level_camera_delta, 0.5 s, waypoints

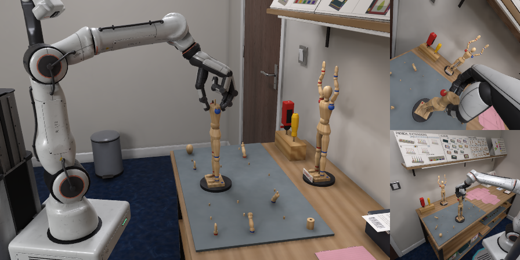R 60 373 1233, -1 99 -10, 99 2 13, 34, tips 21 37 177, 34 93 179, 9 93 178, -14 61 79, -31 59 72. Camera 697, -1 35 94, 100 3 0

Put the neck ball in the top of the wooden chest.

R500501500501500500520t500492500i500512499m500511500r500497510l501496509
